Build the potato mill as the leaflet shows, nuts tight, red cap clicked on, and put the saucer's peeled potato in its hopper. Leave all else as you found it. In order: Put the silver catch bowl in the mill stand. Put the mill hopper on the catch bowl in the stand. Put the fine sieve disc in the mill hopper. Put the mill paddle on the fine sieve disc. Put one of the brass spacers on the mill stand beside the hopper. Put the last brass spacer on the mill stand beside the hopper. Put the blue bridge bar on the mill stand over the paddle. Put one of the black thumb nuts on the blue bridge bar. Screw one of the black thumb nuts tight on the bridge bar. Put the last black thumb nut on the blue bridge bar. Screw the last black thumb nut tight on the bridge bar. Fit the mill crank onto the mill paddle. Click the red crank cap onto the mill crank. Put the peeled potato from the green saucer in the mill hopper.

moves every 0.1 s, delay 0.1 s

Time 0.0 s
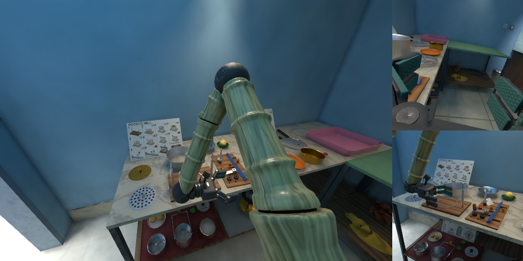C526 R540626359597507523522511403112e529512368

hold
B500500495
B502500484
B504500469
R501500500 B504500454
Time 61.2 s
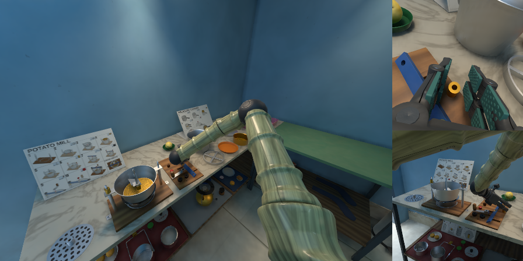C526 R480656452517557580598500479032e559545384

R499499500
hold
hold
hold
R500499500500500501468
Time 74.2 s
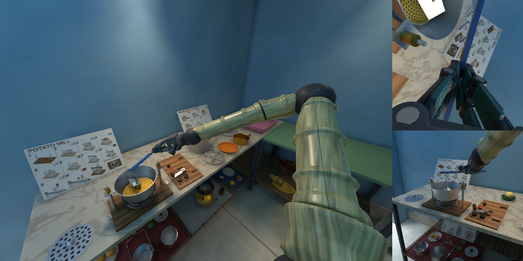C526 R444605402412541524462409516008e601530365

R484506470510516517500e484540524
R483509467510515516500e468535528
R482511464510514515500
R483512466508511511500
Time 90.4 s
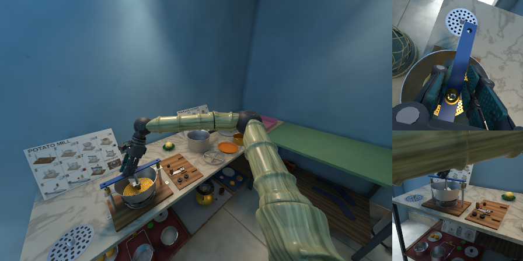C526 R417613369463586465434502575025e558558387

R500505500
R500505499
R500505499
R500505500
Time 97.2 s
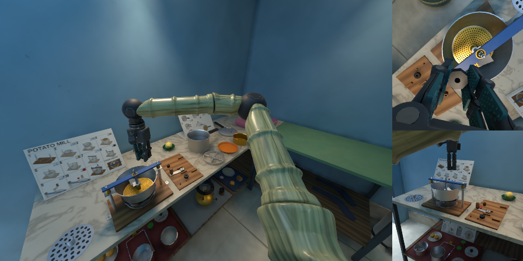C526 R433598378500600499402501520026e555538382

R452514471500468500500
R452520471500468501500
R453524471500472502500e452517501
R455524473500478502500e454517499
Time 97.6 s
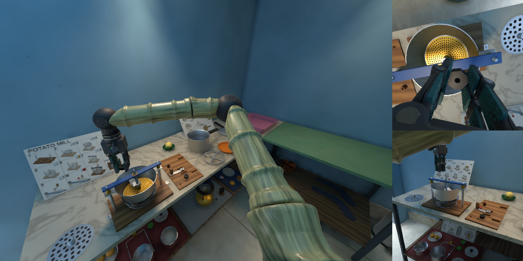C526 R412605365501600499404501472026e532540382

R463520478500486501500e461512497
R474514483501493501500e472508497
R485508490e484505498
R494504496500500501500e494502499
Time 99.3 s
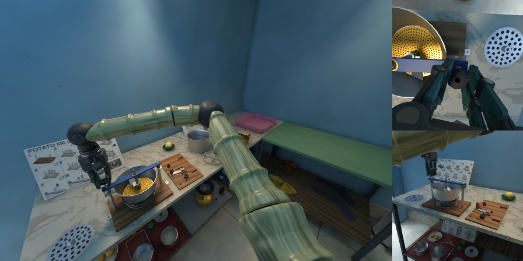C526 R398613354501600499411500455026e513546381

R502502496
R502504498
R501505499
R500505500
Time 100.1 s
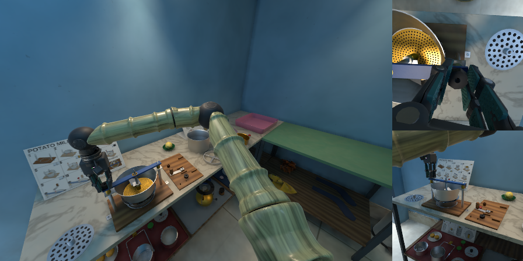C526 R399617353501600499411501455026e513547381

hold
hold
R500505499500522500500
R500505499500544500500
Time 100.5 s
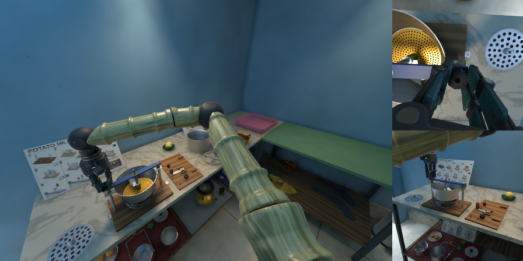C526 R398617353501600500409501459026e513547381

R500505499500551500500
R500505499500552500500
R500505499501552500500
R500505499501552500500e498490496
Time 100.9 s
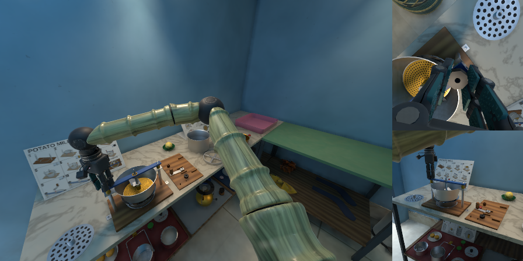C526 R398617353501600499406501534026e513542380

R500504499501552500500e498488495
R500504499500552500500
R500504499501552500500
R500504499501552499500
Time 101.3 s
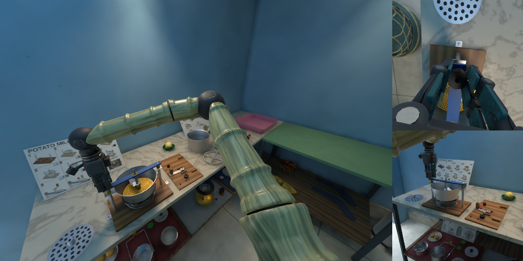C526 R398617353501600499458501591026e513536377

R500504499501552500500
R500504499501552500500
R500504499501552499500
R500504499501554499500
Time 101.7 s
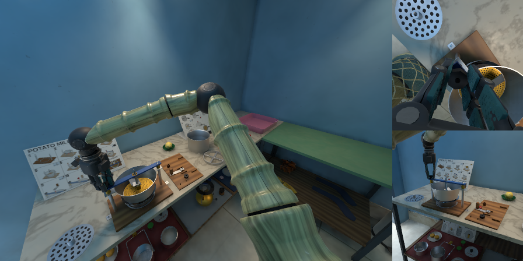C526 R398617353500600499535501594026e511528373

R500504499501554499500
R500504500501555499500
R500504500501554499500
R500504500501554499500
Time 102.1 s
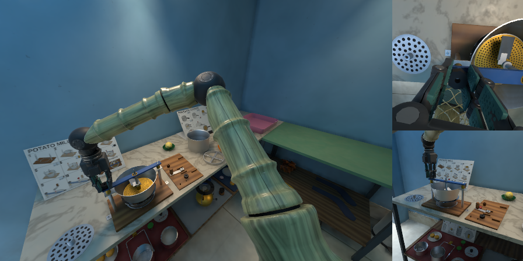C526 R398617353500600499592500538026e509518368

R500503500501555499500
R501503500501556499500
R501503500501555499500
R501503500501555499500
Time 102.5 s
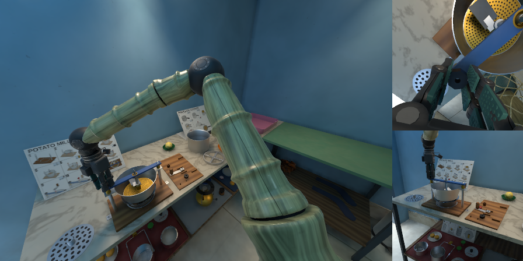C526 R398617353500600499590500457026e506508360

R501503500501554499500
R501503500501554499500
R501503500501545499500
R501503501501523499500
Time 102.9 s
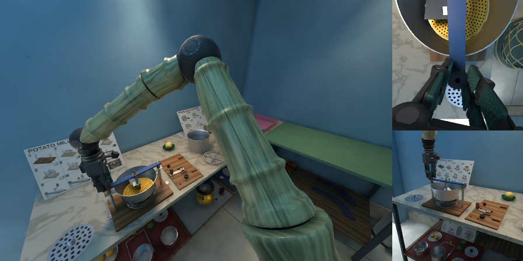C526 R398617353500600499532499405026e501498349

hold
hold
R500500500500500500500
hold
hold
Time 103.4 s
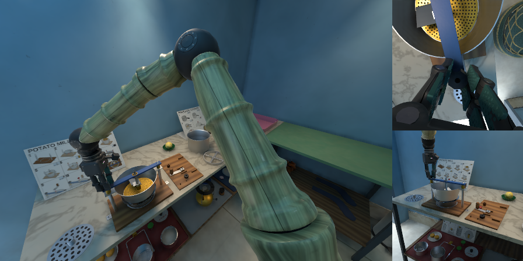C526 R398617353500600499521499402026e499495345

hold
R500501501500499499514
R501502501500495499500
R501502500500478499500
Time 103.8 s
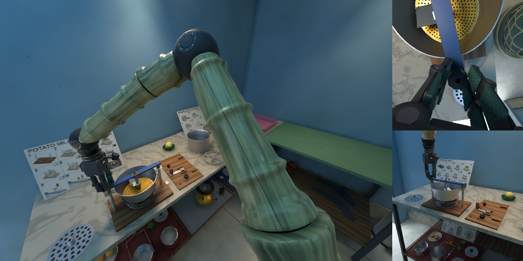C526 R398617353501600499522499403038e499495345

R500501499500460500500
R500500500500451500500
R500501500500449500500
R499500499499449500500
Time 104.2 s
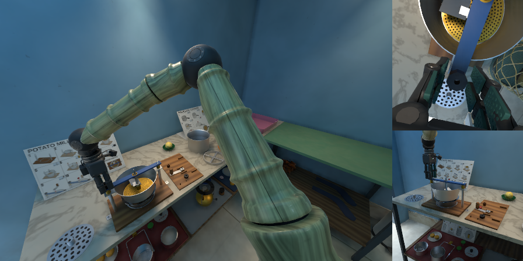C526 R399618353501600500574499433040e503502353

R499500499499449500500
R500500500500449500500
R501501500500450500500
R500501499499449499500
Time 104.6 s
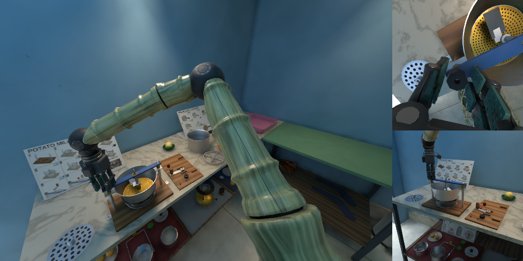C526 R399618353501600500600499505040e507512363

R499500499499449499500
R499500500500449500500
R500500500500449500500
R500500499499449500500
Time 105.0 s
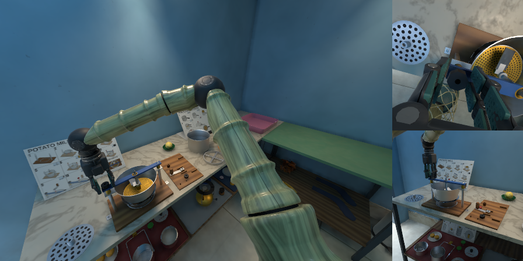C526 R399618353501600500567499574040e510522370

R499500499499449500500
R500501500499449500500
R500500500500449500500
R500500499500449500500
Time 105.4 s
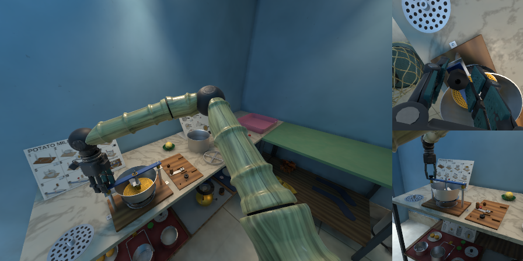C526 R399618353501600499496501600040e512530375

R500500499500449500500
R500500500499449500500
R500501500499449499500
R499500499500449500500
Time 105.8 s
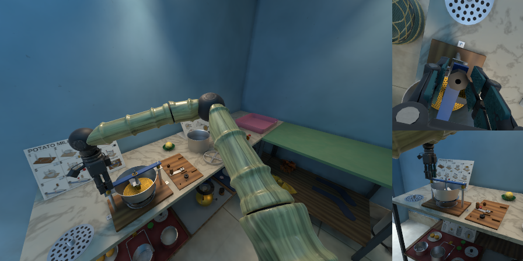C526 R399618353501600499426501567040e513537378

R500500499500449500500
R500500499500449500500
R500501500500449500500e500516505
R499500500500449500500
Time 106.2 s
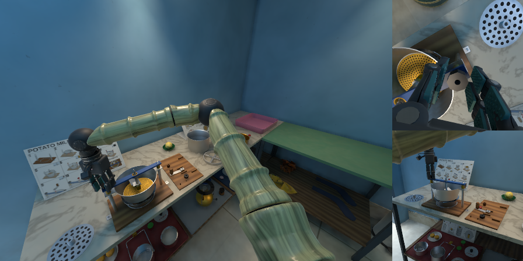C526 R399618353501600500400501496040e513544380

R500500500499449499500
R500500500500449499500
R499500499500452500500
R500500499500470500500
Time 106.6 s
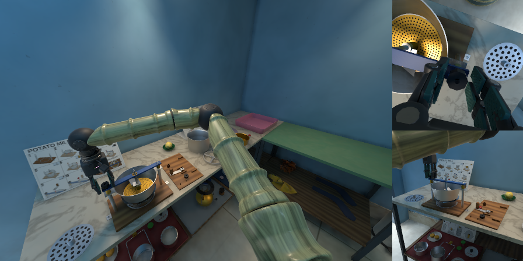C526 R398618353501600500432501427040e513549382

hold
R500499500500499500500
hold
R500500500500500500477
hold
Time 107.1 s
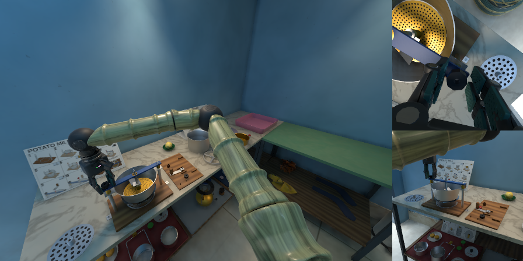C526 R399618353501600500446500416040e513551382

hold
hold
R499500499500504500500
R499500499500522500500e500499500
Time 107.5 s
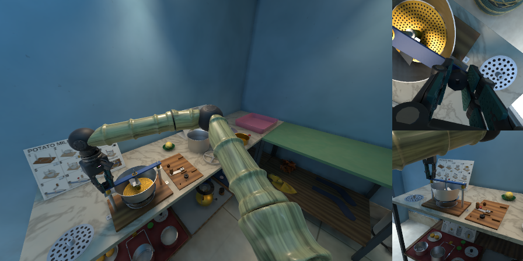C526 R399618353501600500446500416026e514551382

R499500499500541500500
R499500499500550500500
R500500499501552500500
R500500499501552500500
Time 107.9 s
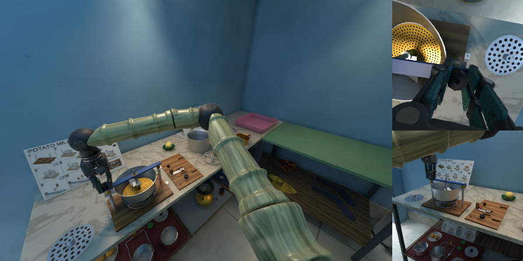C526 R399618353501600499411501454026e513548382

R500500499501551500500
R500500499501551500500
R500500499501551500500
R500500499501552500500e499488495
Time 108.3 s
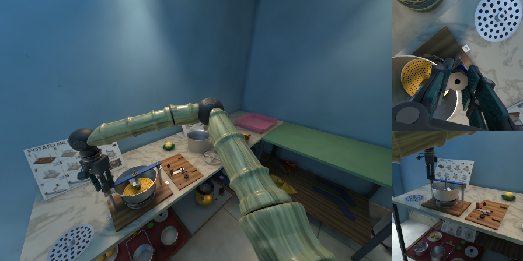C526 R399618353501600499405501531026e513542380

R500500499501551500500
R500500499501551500500
R500500499501552500500
R501500499501551500500
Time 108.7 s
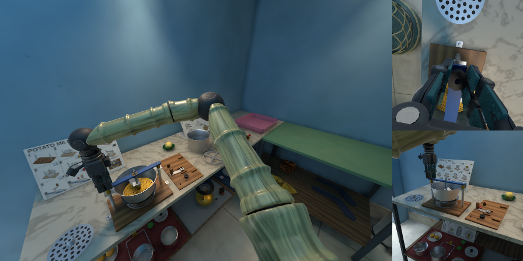C526 R398618353501600499454501589026e513536377

R501499499501551500500
R501499499501552499500
R501499499501552499500
R501499499501551499500
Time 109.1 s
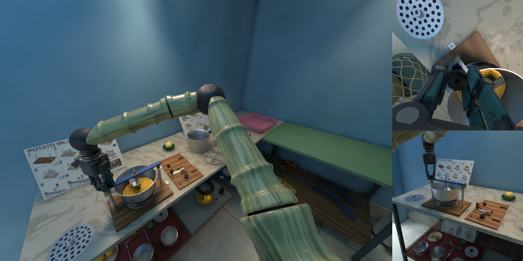C526 R398618353500600499531501595026e512528373

R501499499501551499500
R501499499501551499500
R501499499501551499500
R501499499501551499500
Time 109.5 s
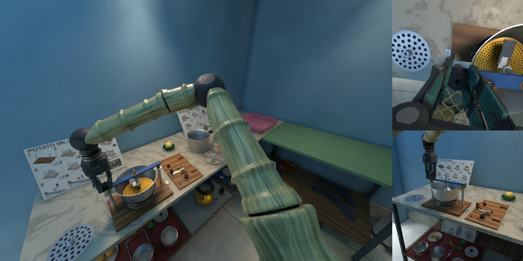C526 R398618353500600499589500545026e510519368

R501499499501551499500
R501499499501551499500
R501499500501551499500
R501499500501551499500
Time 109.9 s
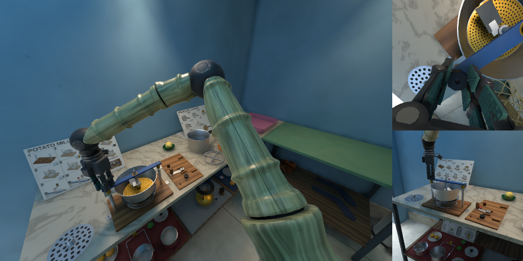C526 R398618353500600499595500469026e507509360

R500499500501552499500
R500499500501551499500
R500499500501548499500
R500499500500530499500
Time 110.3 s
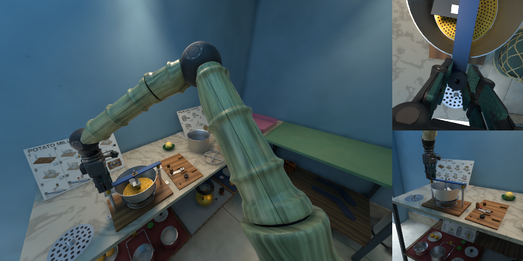C526 R398618353500600499546499411026e501499350

R500499500500510499500
hold
hold
R500499500500499500514
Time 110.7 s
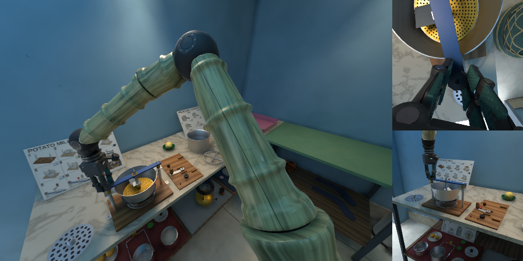C526 R398618353501600499520499402026e499496345

R500499500500495500500
R500499500500477500500
R500499500500459500500
R501499500499451499500
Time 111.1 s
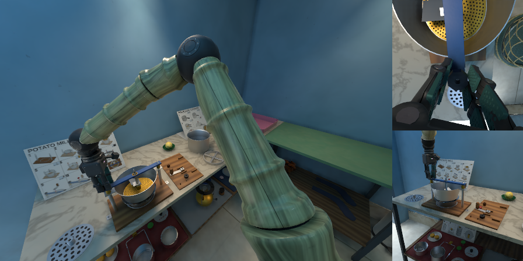C526 R399618353501600500543499410036e500498348

R500501500499449499500
R499501500500449500500
R500500499500450500500
R500500499499449500500
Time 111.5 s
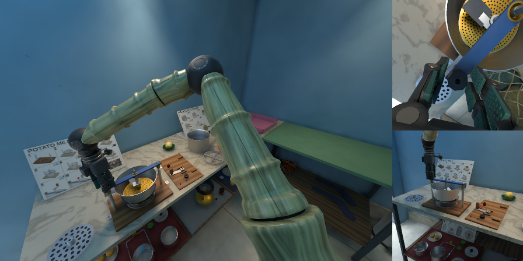C526 R399618353501600500594499466040e505507359

R500500500499448500500
R500501500499449500500
R500500499500449500500
R500500499500449500500
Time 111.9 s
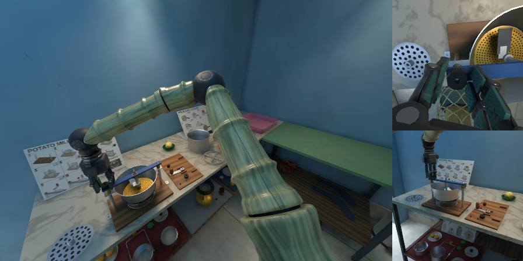C526 R399618353501600499590499543040e509518367

R500500499499450500500
R500501500499449500500
R499500500500449500500
R500500499500449500500
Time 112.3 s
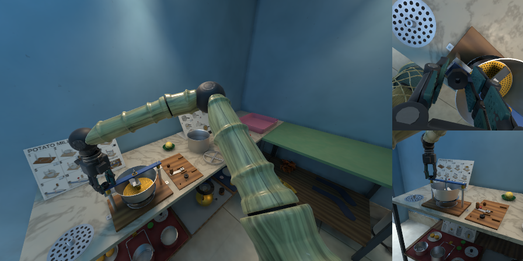C526 R399618353501600499534500594040e511527373

R500500499500449500500
R500500500500449499500
R500500500499449499500
R499500499499449500500
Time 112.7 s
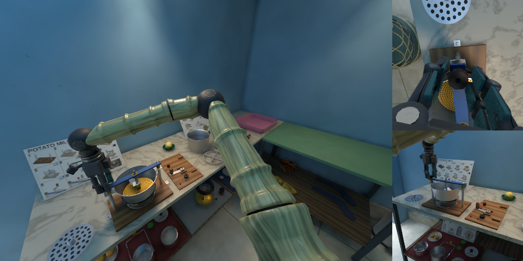C526 R399618353501600500458501591040e512534376

R500501500500449500500
R500500500500449500500
R500500499500449500500e501519507
R499500499499449500500
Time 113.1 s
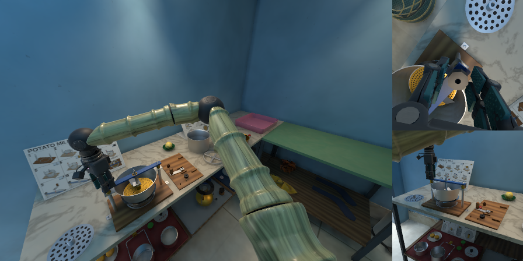C526 R399618353501600500406501534040e513541379

R500501500499449500500
R500500500500449500500
R500499499500449500500
R499499499500449500500
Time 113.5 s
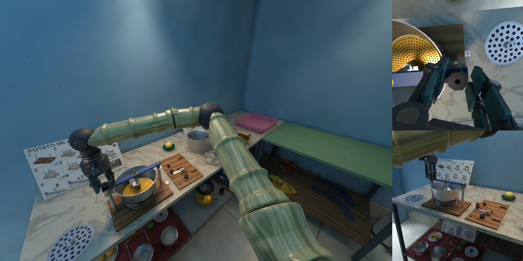C526 R399618353501600500409500458040e514548382

R500501500500452500500
R500501500500470499500
hold
hold
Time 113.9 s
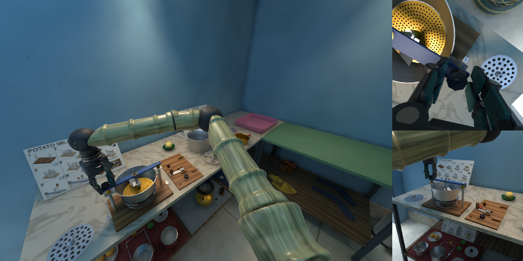C526 R399618353501600499446500416040e513552382

hold
R500500500500500500477
hold
hold
hold
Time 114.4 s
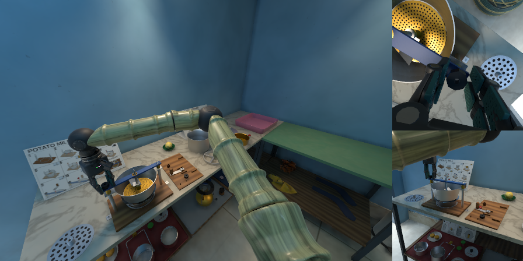C526 R399618353501600500446500416029e513552382

R500499499500504500500
R500499499500522501500
R500499499501541501500e501492498
R500499499501550500500
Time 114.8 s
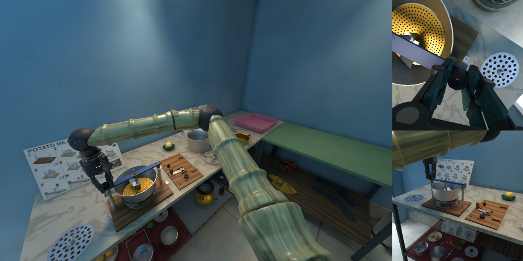C526 R399618353501600499434500425026e514551382

R500499499500552500500
R500499499500551500500
R500499499501551500500
R500499499501551500500e498488496
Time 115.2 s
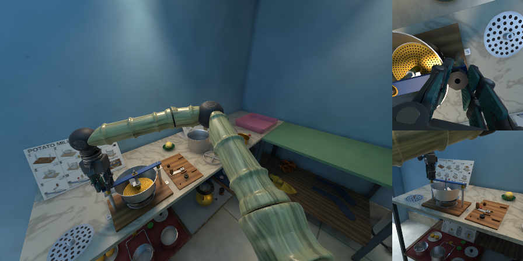C526 R399618353501600499400501492026e513546381

R500499499501552500500
R500499499501551500500
R500499499501551500500
R500499499501551499500
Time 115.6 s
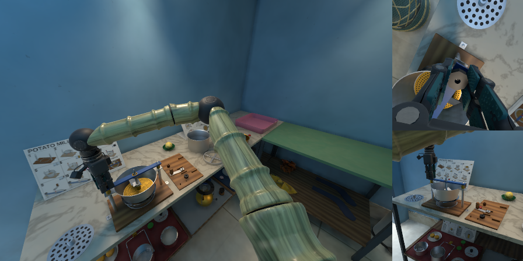C526 R399618353501600499424501565026e513540379

R500499499501551499500
R500499499501551500500
R500499499501551500500
R500499499501552499500
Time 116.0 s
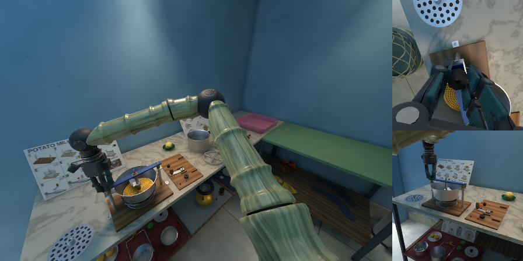C526 R399618353501600499492501600026e512533376

R500499499501551500500
R500499499501551500500
R500499499501551499500
R500499500501551499500
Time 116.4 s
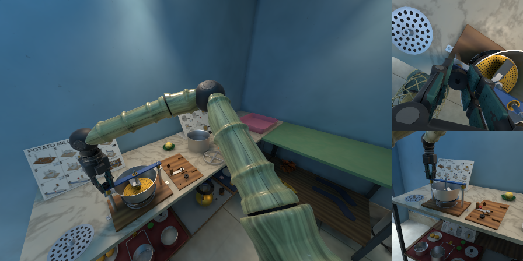C526 R399618353501600499565501576026e511524371

R500499500501551499500e494480486
R500499500501552499500
R500499500501551499500
R500499500501552499500
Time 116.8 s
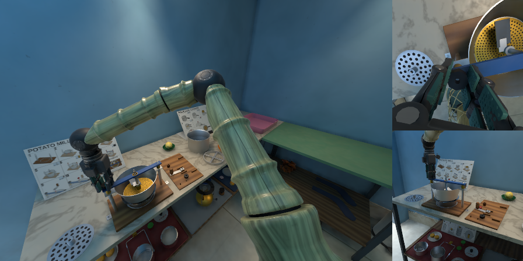C526 R398618353500600499600500508026e509516366

R501499500501551499500
R501499500501551499500
R501499500501551499500
R501499500501551499500
